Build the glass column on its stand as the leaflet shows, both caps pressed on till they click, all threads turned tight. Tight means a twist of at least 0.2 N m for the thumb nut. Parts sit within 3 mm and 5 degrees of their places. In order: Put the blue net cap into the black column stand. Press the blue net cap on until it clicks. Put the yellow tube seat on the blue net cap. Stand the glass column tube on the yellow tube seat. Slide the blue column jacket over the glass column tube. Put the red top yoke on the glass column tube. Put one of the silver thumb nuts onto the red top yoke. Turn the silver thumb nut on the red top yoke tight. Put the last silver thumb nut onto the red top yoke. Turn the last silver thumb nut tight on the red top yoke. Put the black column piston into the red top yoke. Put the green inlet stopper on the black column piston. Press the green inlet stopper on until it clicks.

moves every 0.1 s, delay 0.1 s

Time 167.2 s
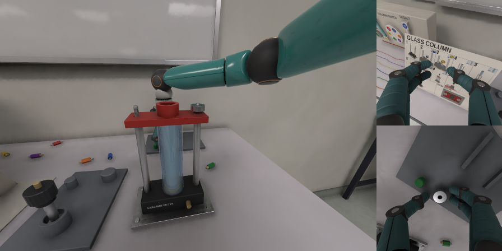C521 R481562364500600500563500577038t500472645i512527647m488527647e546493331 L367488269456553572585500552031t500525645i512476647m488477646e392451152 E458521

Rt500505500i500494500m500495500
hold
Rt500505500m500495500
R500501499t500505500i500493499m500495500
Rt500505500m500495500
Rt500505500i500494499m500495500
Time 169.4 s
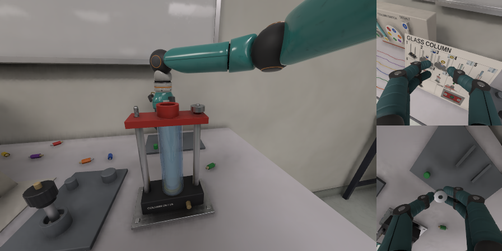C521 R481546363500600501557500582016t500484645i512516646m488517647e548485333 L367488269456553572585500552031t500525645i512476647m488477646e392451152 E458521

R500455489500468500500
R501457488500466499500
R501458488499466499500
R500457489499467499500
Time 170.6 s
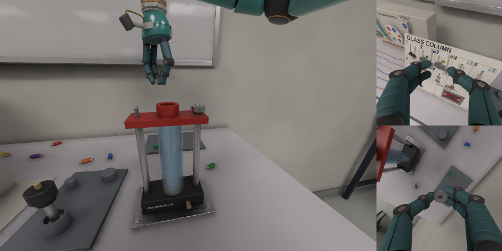C521 R481500346500600500419500559016t500484645i512516646m488517647e552461334 L367488269456553572585500552031t500525645i512476647m488477646e392451152 E458521

R500492488500466500500e503489499
R501493487500466500500e502494499
R500496487499466500500e501499500
R500497487500467500500
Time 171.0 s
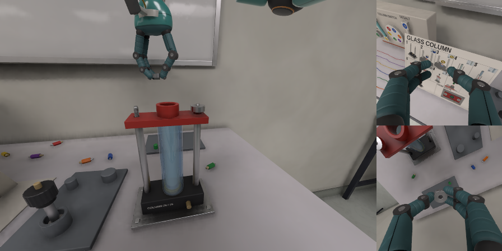C521 R481497341499600500401499512016t500484645i512516646m488517647e553458334 L367488269456553572585500552031t500525645i512476647m488477646e392451152 E458521

R500499487500467499500
R500498487500466499500
R500499487500466500500e502492499
R500499487500466500500e503490499
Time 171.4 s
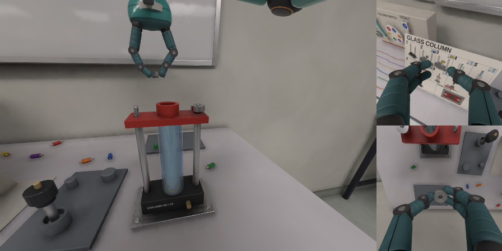C521 R481497336500600500405500469016t500484645i512516646m488517647e553458334 L367488269456553572585500552031t500525645i512476647m488477646e392451152 E458521

R501499487500466500500e502495499
R500501487500466500500i500487495m500487495
R500500487500466500500
R500501486500466499500
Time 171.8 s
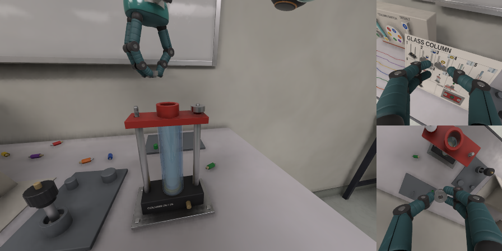C521 R481497330499600500437500422015t500484645i512516646m488517647e553456333 L367488269456553572585500552031t500525645i512476647m488477646e392451152 E458521

R500499486500466500500
R500500486500467500500
R500500485500467499500
R500500484500466499500e499494499
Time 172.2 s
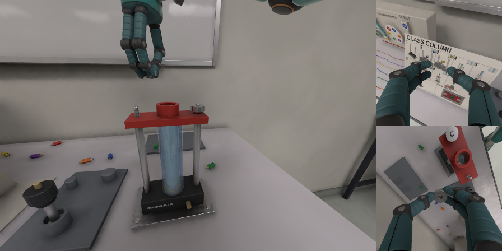C521 R481497323500600500482500402015t500484645i512516646m488517647e552457334 L367488269456553572585500552031t500525645i512476647m488477646e392451152 E458521

R500500483500466500500e501489498
R500499483500466500500e499493499
R501500481499466500500
R500500480499466500500
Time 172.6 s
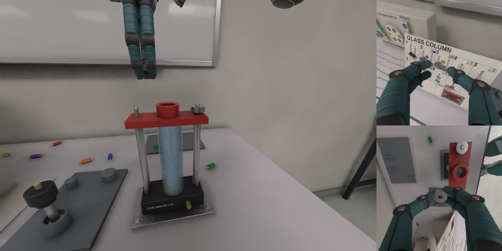C521 R481497316500600500532500405015t500484645i512516646m488517647e552455333 L367488269456553572585500552031t500525645i512476647m488477646e392451152 E458521

R500499480500468500500
R500500480500470499500
R500500483500476499500
R500500488500484500500
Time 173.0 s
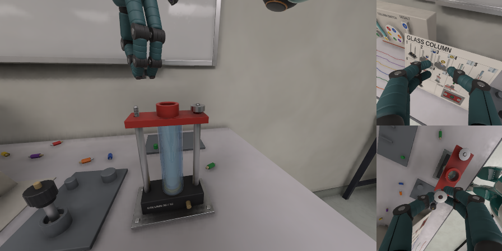C521 R481496308500600500569500428015t500484645i512516646m488517647e549456333 L367488269456553572585500552031t500525645i512476647m488477646e392451152 E458521

R500500494500492500500
hold
hold
hold
hold
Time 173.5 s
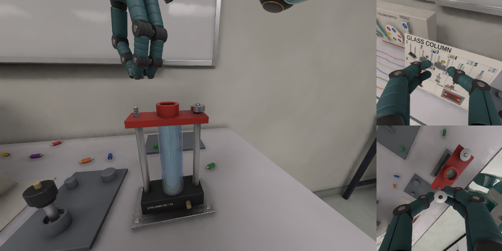C521 R481496306500600500574500433015t500484645i512516646m488517647e548456333 L367488269456553572585500552031t500525645i512476647m488477646e392451152 E458521

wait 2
R497510498500500501500
R494519495
R494522495500499501500
R495518496
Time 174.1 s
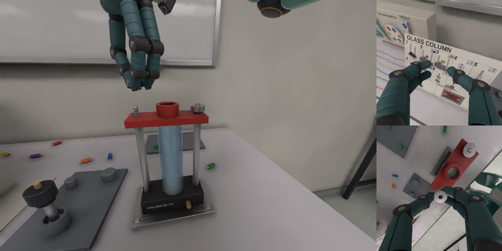C521 R480503305499600500574501433015t500484645i512516646m488517647e547460333 L367488269456553572585500552031t500525645i512476647m488477646e392451152 E458521

R498514498500500501500e500504500
R499511500
R500509500
R500509500
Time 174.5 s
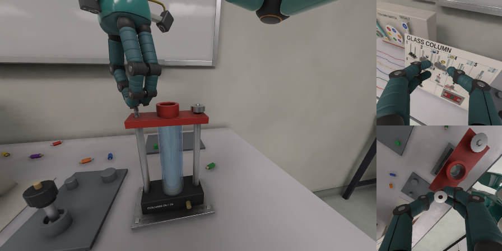C521 R479508304498600500574501433015t500484645i512516646m488517647e547462334 L367488269456553572585500552031t500525645i512476647m488477646e392451152 E458521

R500508500
R500507500
R500504500
hold
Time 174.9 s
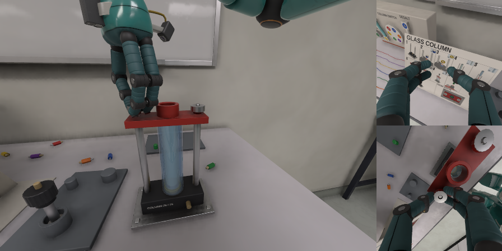C521 R479511304498600500574501433015t500484645i512516646m488516646e547463334 L367488269456553572585500552031t500525645i512476647m488477646e392451152 E458521

R499502500
hold
R499501500500504500500
R500501500500522500500
R501501501500542499500
R501501501499552499500
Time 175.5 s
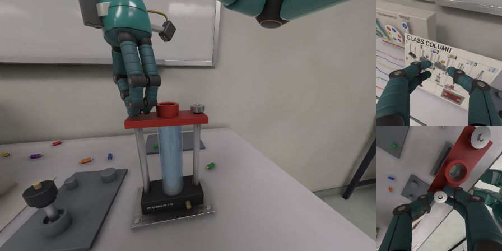C521 R479511304499600500559501419015t500483645i512515646m488516646e547463334 L367488269456553572585500552031t500525645i512476647m488477646e392451152 E458521

R501501501499555500500e502494500
R501501501500555500500
R501501500500555500500
R501501500500555500500
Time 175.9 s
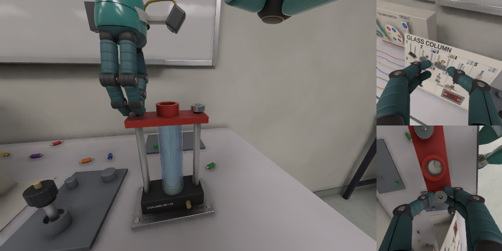C521 R480511304500600500493500400015t500484645i512515646m488517646e547461334 L367488269456553572585500552031t500525645i512476647m488477646e392451152 E458521

R501501500500555500500
R501501500500555500500e502493499
R501501500500555501500
R501501500500555500500
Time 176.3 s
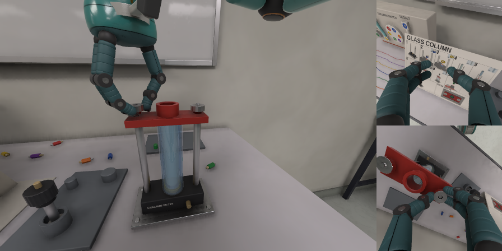C521 R480511304499600500417500444015t500484645i512515646m488516646e548459333 L367488269456553572585500552031t500525645i512476647m488477646e392451152 E458521

R501501500499555500500
R501501499500555500500
R501501499500555500500e499493499
R501501499500554500500
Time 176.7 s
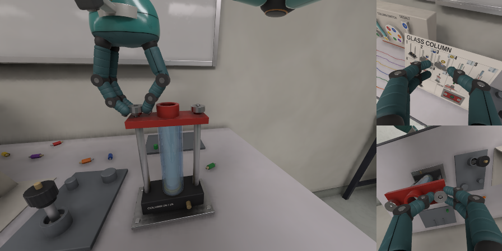C521 R480511304499600500401499511015t500484645i512516646m488517646e548458333 L367488269456553572585500552031t500525645i512476647m488477646e392451152 E458521

R501501500499554500500
R500501500499554500500
R500501500500555500500
R500501500500555500500e500493499
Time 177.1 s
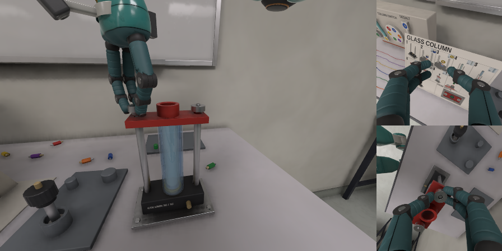C521 R480511303500600500439500579015t500484645i512515646m488516646e548456333 L367488269456553572585500552031t500525645i512476647m488477646e392451152 E458521

R500501500500555501500
R500501500500555501500
R500501500499550500500
R500501500499532500500
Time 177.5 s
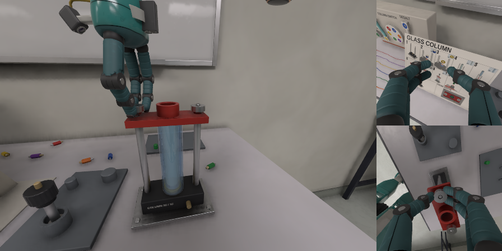C521 R479511303499600501524500597015t500483645i512515646m488516646e548453333 L367488269456553572585500552031t500525645i512476647m488477646e392451152 E458521

hold
R501501500500502500500
hold
hold
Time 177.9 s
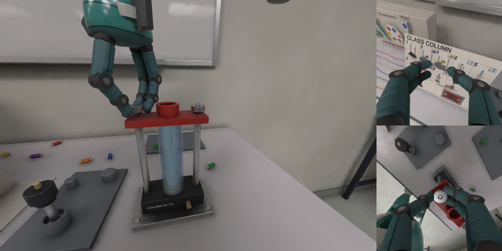C521 R479511303499600500543500590015t500483645i512515646m488516646e548453333 L367488269456553572585500552031t500525645i512476647m488477646e392451152 E458521

R501499500t500511496i500490497m500490497
R501497500500495499500t500504499i500497499m500497499
R501496500500475499500t500499500i500501500m500501500
R502495500500453500500t500498500i500502500m500502500e501500500
R502495500500442500500t500498500i500503500m500503500e502500500
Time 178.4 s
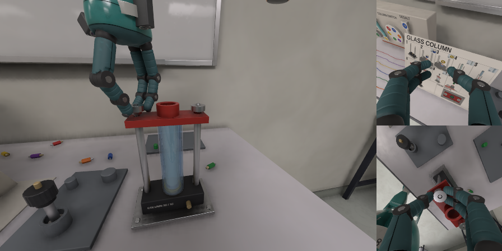C521 R480510303500600500520500598019t500481646i512517647m488517647e548453333 L367488269456553572585500552031t500525645i512476647m488477646e392451152 E458521

R501496500500440500500t500497499i500504499m500504499
R500498500500440499500t500496500i500505500m500505500
R500501500501440499500t500496500
R500500501500440500500
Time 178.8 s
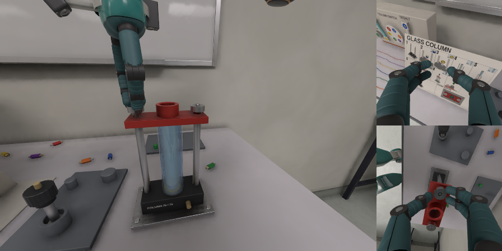C521 R480509304500600500437500578027t500477645i512522646m488522646e548455333 L367488269456553572585500552031t500525645i512476647m488477646e392451152 E458521

R501500501500440500500
R501500501500440499500e500503500
R500501501501440499500
R500500501501440500500
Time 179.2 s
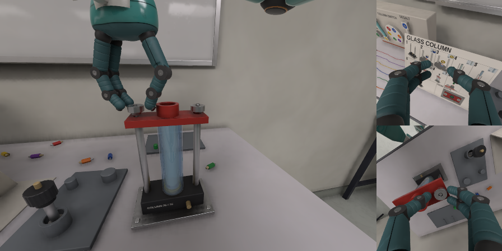C521 R480509304500600500401500511030t500476646i512523647m488523647e548457333 L367488269456553572585500552031t500525645i512476647m488477646e392451152 E458521

R500501501500441500500
R500500501500440499500t500498500
R499500501501440499500t500499500
R499500500501440500500e498501500
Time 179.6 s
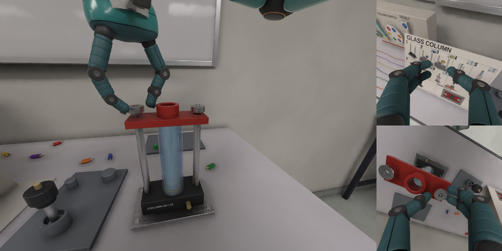C521 R480509304500600500437500423031t500475645i512523647m488523647e547461333 L367488269456553572585500552031t500525645i512476647m488477646e392451152 E458521

R499500500500441500500
R499502500500440499500
R499504500501440499500
R499505499501440500500
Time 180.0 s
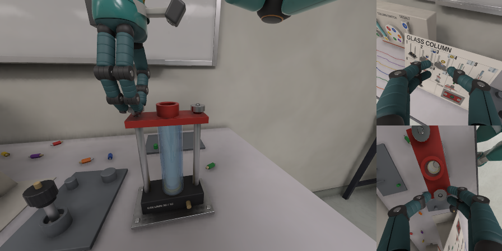C521 R479509304500600500519500402031t500475645i512523647m488523647e546463334 L367488269456553572585500552031t500525645i512476647m488477646e392451152 E458521

R499504499500444500500
R500502500500465500500
R500501500500487500500
hold
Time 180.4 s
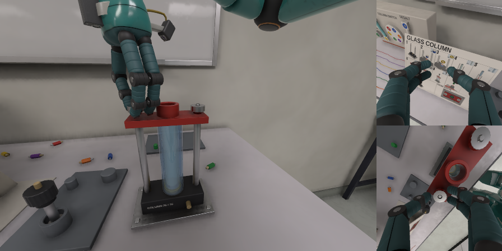C521 R479511304499600500573500432031t500475645i512523647m488523647e546465334 L367488269456553572585500552031t500525645i512476647m488477646e392451152 E458521

hold
R500500501t500505500i500495500m500495500
hold
Rt500505500i500495500m500495500
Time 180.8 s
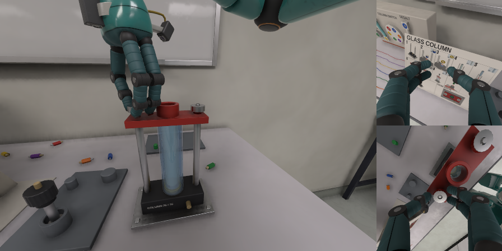C521 R479511304499600500575500433025t500478645i512520647m488520647e546465334 L367488269456553572585500552031t500525645i512476647m488477646e392451152 E458521

R501500500500504500500t500505500i500495500m500495500
R501500500500525500500t500505500i500495500m500499500
R501501501500547500500t500500499i500495500e501494500
R501501501500557500500t500499500i500495500
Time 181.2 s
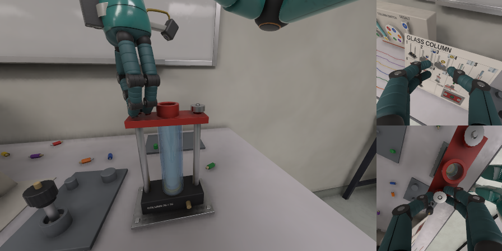C521 R480511305500600500547500412019t500481646i512516647m488519647e547464334 L367488269456553572585500552031t500525645i512476647m488477646e392451152 E458521

R501500500499559500500t500506498i500497499m500493498
R500500500499560501500t500513496i500495497m500488496
R499500501500560501500t500518493i500490495m500485495e502494499
R499500500500560501500i500489495
